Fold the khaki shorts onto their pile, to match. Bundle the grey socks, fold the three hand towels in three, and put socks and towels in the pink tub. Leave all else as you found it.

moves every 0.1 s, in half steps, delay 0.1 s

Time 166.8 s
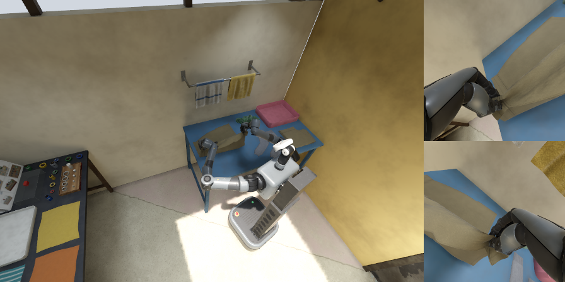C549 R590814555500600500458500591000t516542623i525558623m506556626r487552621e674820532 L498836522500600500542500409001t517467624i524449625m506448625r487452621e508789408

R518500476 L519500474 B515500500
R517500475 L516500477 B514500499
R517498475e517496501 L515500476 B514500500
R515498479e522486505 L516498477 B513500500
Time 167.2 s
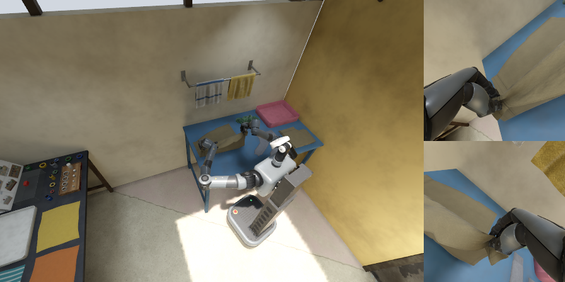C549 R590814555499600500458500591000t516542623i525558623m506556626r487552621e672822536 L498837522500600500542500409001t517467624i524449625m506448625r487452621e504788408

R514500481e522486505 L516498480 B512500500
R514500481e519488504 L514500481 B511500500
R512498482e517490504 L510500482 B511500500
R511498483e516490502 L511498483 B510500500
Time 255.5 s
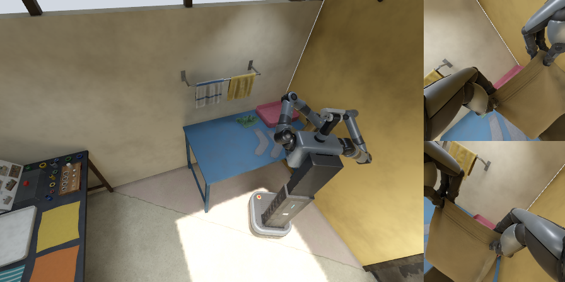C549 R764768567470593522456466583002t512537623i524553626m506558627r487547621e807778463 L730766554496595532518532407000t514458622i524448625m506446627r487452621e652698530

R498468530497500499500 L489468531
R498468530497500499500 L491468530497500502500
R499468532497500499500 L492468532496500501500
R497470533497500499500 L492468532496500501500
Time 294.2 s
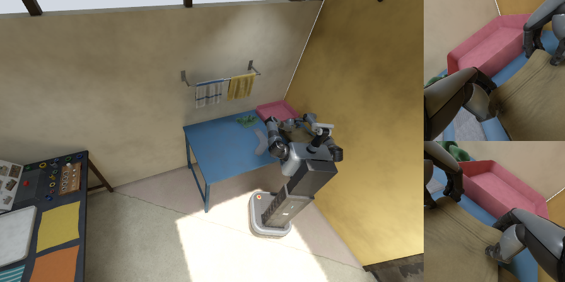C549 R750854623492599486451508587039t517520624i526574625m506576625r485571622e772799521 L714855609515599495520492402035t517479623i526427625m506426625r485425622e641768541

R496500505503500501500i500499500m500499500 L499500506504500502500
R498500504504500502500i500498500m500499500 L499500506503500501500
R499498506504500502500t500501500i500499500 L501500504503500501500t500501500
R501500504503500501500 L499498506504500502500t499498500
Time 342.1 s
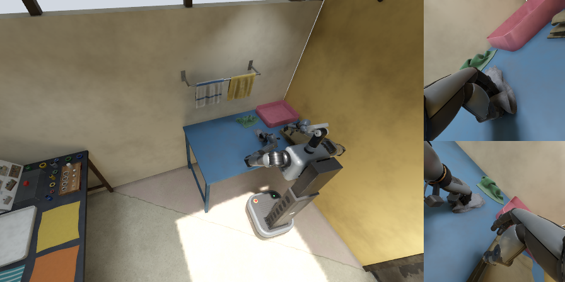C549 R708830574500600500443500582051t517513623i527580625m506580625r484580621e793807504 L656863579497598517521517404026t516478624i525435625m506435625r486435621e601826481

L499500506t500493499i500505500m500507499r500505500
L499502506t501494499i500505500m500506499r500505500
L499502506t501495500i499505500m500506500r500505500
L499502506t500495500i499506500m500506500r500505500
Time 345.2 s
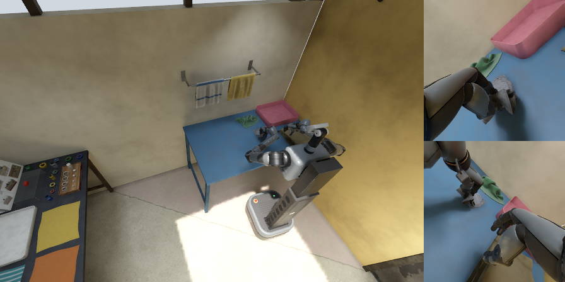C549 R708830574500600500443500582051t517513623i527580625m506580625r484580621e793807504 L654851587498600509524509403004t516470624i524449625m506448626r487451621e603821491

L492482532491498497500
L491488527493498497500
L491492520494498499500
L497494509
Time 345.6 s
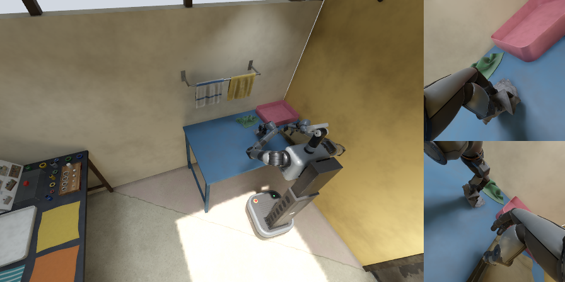C549 R708830574500600500443500582051t517513623i527580625m506580625r484580621e793807504 L652847593500600501526501404004t516470624i524449625m506448626r487451621e605817497

L499498503
hold
hold
L498500508497500499500
L496502517494500499500
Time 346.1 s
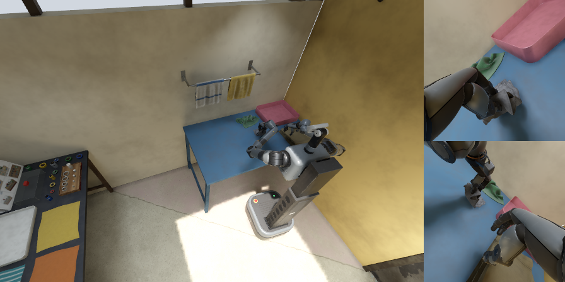C549 R708830574500600500443500582051t517513623i527580625m506580625r484580621e793807504 L651846595500600500527500404004t516470624i524449625m506448626r487451621e606816498

L493502526492498498500
L490504533491496497500
L491506534490498495500
L489510531489498498500
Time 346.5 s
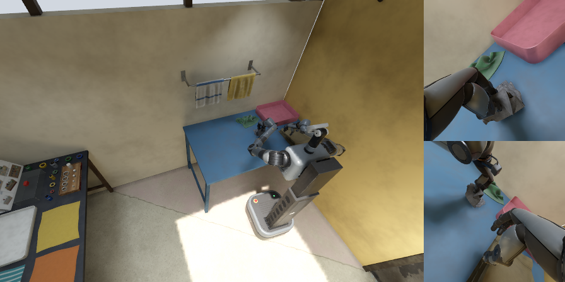C549 R708830574500600500443500582051t517513623i527580625m506580625r484580621e793807504 L650847600502600494528494404004t516470624i524449625m506448626r487451621e609812502

L491510530489496498500
L491510530491498497500
L492514529493498497500
L490518528494498499500
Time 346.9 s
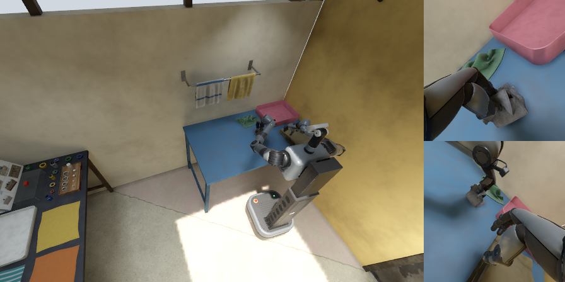C549 R708830574500600500443500582051t517513623i527580625m506580625r484580621e793807504 L648849606504599486529485406004t516470624i524449625m506449626r487451621e614807508

L490520525494498499500
L492520524496498498500
L494518520497500499500
L495514515497500499500
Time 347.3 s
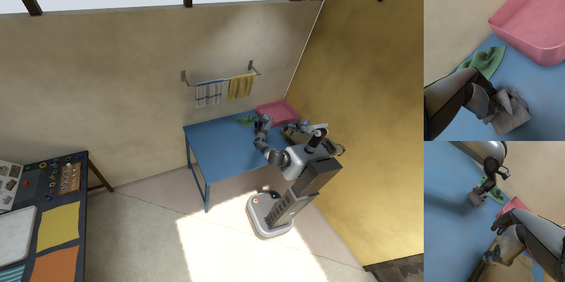C549 R708830574500600500443500582051t517513623i527580625m506580625r484580621e793807504 L646854612506598481531480407004t516470624i524449625m506449626r487451621e621802512

L497508507
hold
hold
hold
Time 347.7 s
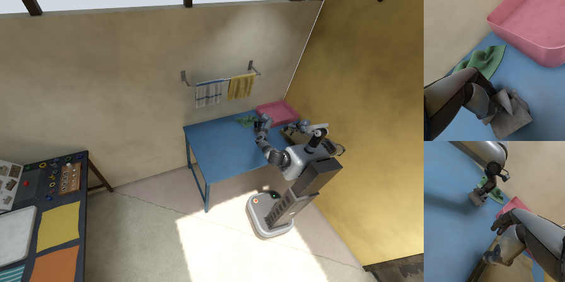C549 R708830574500600500443500582051t517513623i527580625m506580625r484580621e793807504 L646856614507598480530479407004t516470624i524449625m506449626r487451621e624800514

L498500501504500502500t506458480i498525487m500515491r500501500
L499500503509500503500t504472490i499510495m500503496r499492501
L499498503511500502500t501498498i501488500m500489498r498479502
L498498501511500502500t501514500i502475500m500478500r498476501
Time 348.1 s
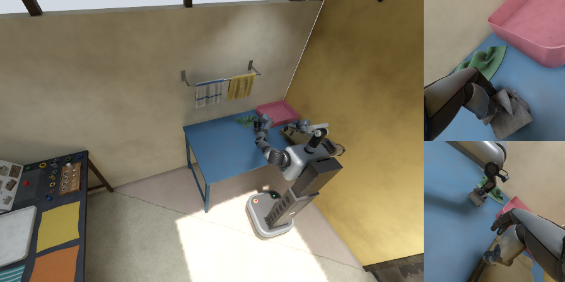C549 R708830574500600500443500582051t517513623i527580625m506580625r484580621e793807504 L645856614505598483531483406005t516470624i524449625m506448626r487449622e622801513

L498498501511500502500t501519500i502476499m500481499r499484499
L499498503512500504500t500519500i502480498m500482499r499492498
L499498503510500505500t500507500i501493499m500492499r499494498
L499498503509500503500t499500500i500499500m500497500
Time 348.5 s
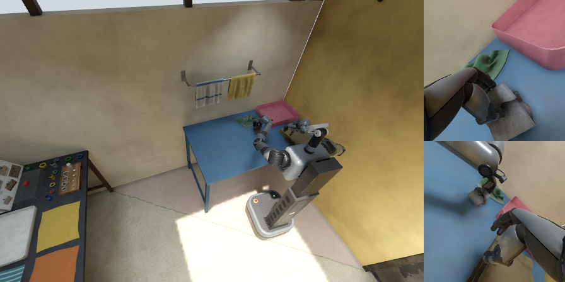C549 R708830574500600500443501582051t517513623i527580625m506580625r484580621e793807504 L645855615503600492531492405044t517484623i526423625m506425625r485427622e619805510

L498498501511500502500t500497500i500502501m500501500r500497500
L498498501511500502500
L498498501511500502500i500501500
L499498503512500504500i500501500e488504493
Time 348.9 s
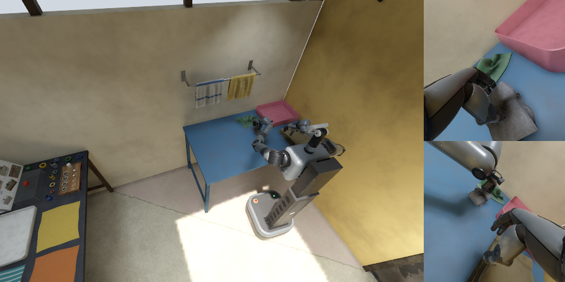C549 R708830574500600500443501582051t517513623i527580625m506580625r484580621e793807504 L645855616500600500531500405046t517484623i526422625m506422625r485422621e617807509

L498500501510500505500
L499498503509500503500
L499498503511500502500
L498498501511500502500
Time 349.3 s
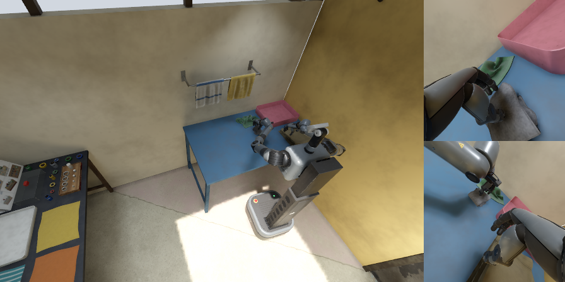C549 R708830574500600500443501582051t517513623i527580625m506580625r484580621e793807504 L644855617497600508531509405045t517484623i526423625m506422625r485422621e615808507

hold
hold
hold
hold
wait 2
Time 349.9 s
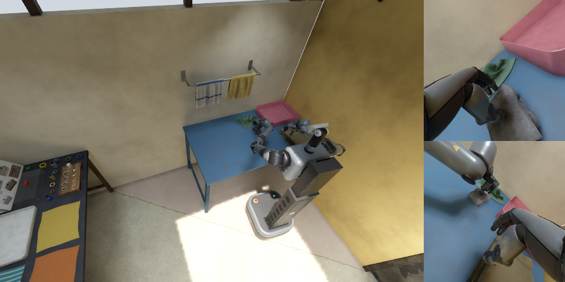C549 R708830574500600500443501582051t517513623i527580625m506580625r484580621e793807504 L644854617496599513531514406045t517484623i526423625m506422625r485422621e614809506

hold
L500496500
R496496505 L500484500
R493492512 L500468500
R489490517 L499450498
R484488520 L496442498
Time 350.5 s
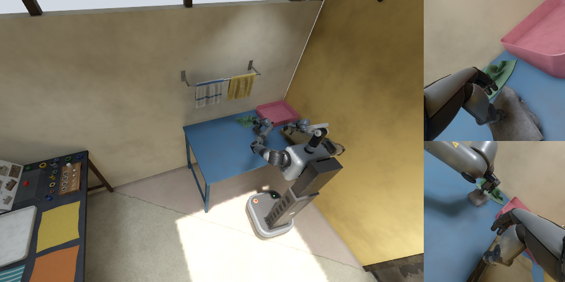C549 R708829575500600500443501582051t517513623i527580625m506580625r484580621e792807505 L644851617496599513531514406045t517484623i526423625m506422625r485422621e613809506

R484488520501502502500 L495448496
R488488518504506502500 L494458494501502502500
R488490515504506502500 L491462489501504502500
R487490513504506502500 L486464483e471496492
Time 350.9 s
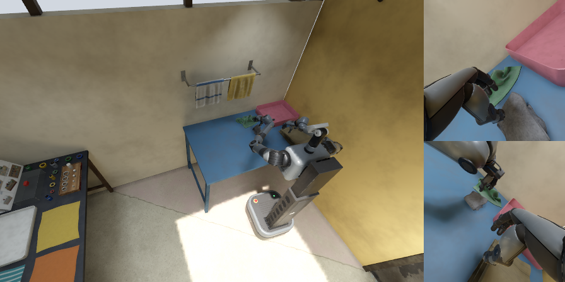C549 R705826579500600501444499583051t517513623i527580625m506580625r484580621e789807510 L643840617496599514530514406045t517484623i526423625m506422625r485422621e611807507

R487490513506508501500 L483468478500502500500e466498489
R485490514507508503500 L480470473500504500500
R487490513505506504500 L474472467500504500500
R490490514504506502500 L470470462501504502500
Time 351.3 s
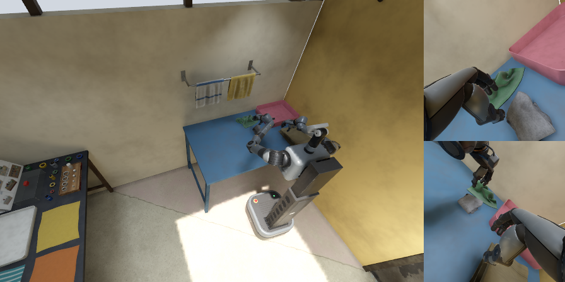C549 R702824583498600504449495586051t517513623i527580625m506580625r484580621e787808513 L640832612496599514528515405045t517484623i526423625m506422625r485422621e604807504

R489490512504506502500 L469472456501504502500
R489492512506506501500 L467476452
R488492510506506501500 L463478447500502500500
R488492510504508502500 L459480441500504500500
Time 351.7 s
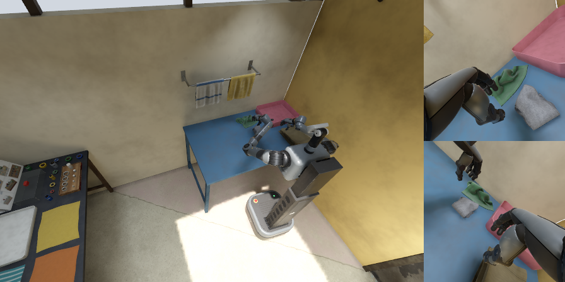C549 R699822586497600508453492588051t517513623i527580625m506580625r484580621e784809515 L633826603496599515525516405045t517484623i526423625m506422625r485422621e595809498

R489494509504508502500 L457482437500504500500
R491494508505506504500 L452484433500504500500e448504443
R492494505507506503500 L449486428500504500500
R491496504506506501500 L447488422
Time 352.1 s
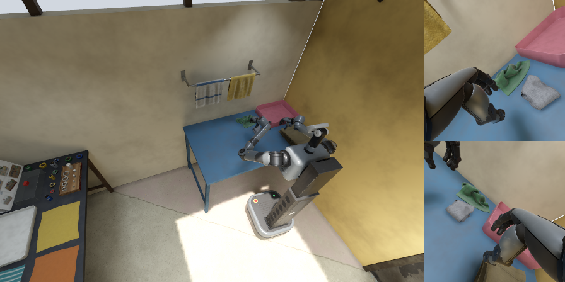C549 R697821588495599511458488590051t517513623i527580625m506580625r484580621e782810517 L623822589496599517522517404045t517484623i526423625m506422625r485422621e585811486

R491496504504506502500 L445490419500502500500
R492496503504506502500 L445494419500504500500
R494498502504506502500 L452498431
R496498501 L466500451498502501500
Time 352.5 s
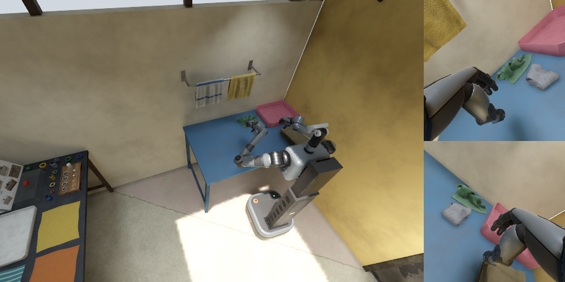C549 R695820589494599515463484591051t517513623i527580625m506580625r484580621e780811518 L612820571497598517520518404045t517484623i526423625m506422625r485422621e575812468

L482500476
L494500494
hold
L500500500500500500500
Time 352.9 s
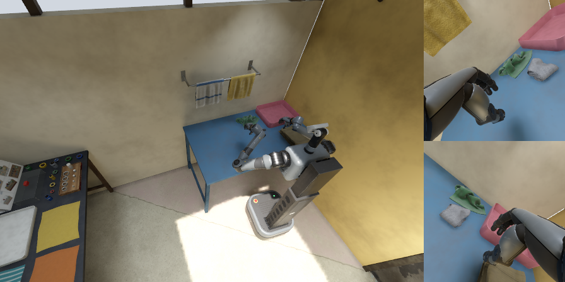C549 R694820589494599516464483592051t517513623i527580625m506580625r484580621e779812518 L607820564496598517519517403045t517484623i526423625m506422625r485422621e572812460

hold
hold
hold
B500500502
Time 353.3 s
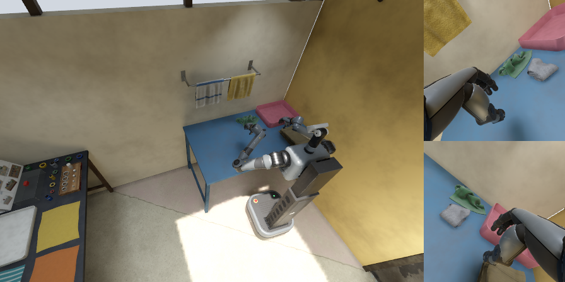C549 R694820589494599516464483592051t517513623i527580625m506580625r484580621e779812518 L607820564496598517519517403045t517484623i526423625m506422625r485422621e572812460

B500500507
B500500513
B500500521
R497500499 B500500527
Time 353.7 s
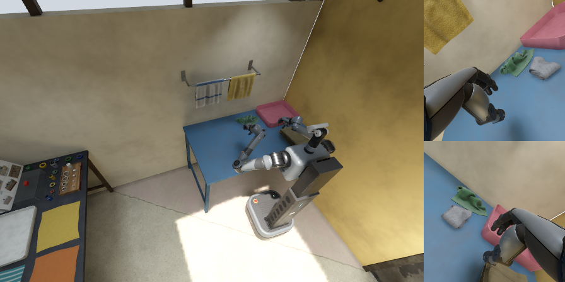C549 R691820589493599516462483591051t517513623i527580625m506580625r484580621e778812520 L604820562496598517521517404045t517484623i526423625m506422625r485422621e571812458

L497500499 B500500534
B500500539
L499500498 B500500545
R497498499 B500500550
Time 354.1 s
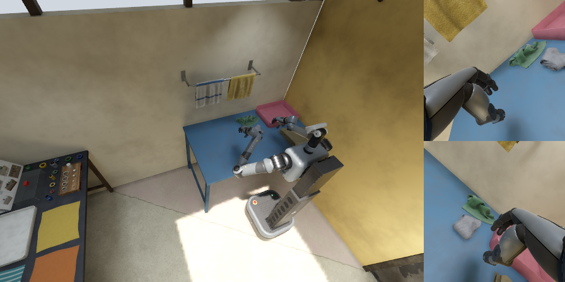C549 R674820589492599515452483586051t517513623i527580625m506580625r484580621e770812528 L591820553494598516532517407045t517484623i526423625m506422625r485422621e571812446

L499500498 B500500555
B500500560
L499500498 B500500564
B500500569
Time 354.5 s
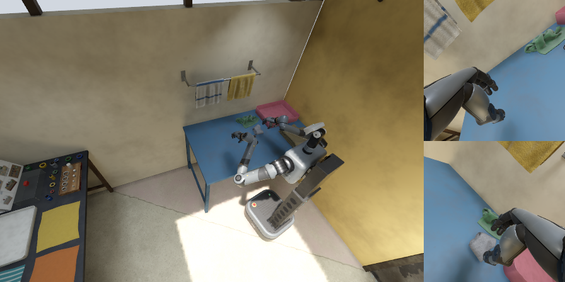C549 R649820584489599513438483577051t517513623i527580625m506580625r484580621e754812541 L574820534491598515547517414045t517484623i526423625m506422625r485422621e572812426

B500500573
R499500498 B500500576
B500500578
B500500581
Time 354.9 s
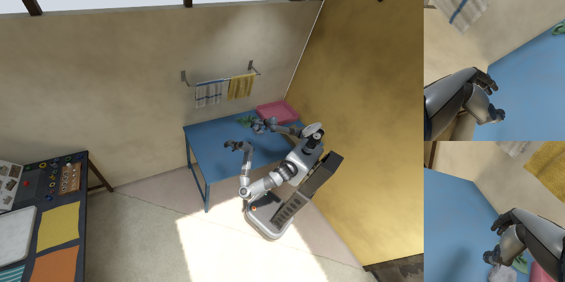C549 R618820572487599510422483561051t517513623i527580625m506580625r484580621e731812553 L556820506488598513565517426045t517484623i526423625m506422625r485422621e578812401

B500500583
B500500585
L501500497 B500500585
B500500585
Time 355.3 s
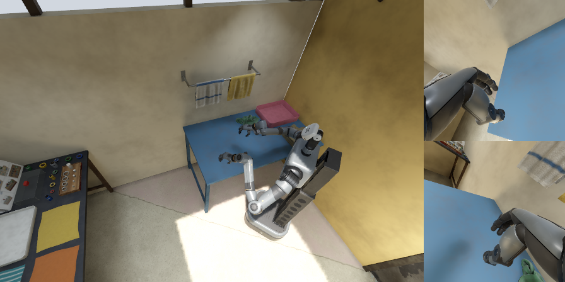C549 R588820550485599507410483540051t517513623i527580625m506580625r484580621e703812560 L545820471486598510582517445045t517484623i526423625m506422625r485422621e592812375

R500500500501500502500 B500500584
B500500583
B500500581
R502498499 B500500580
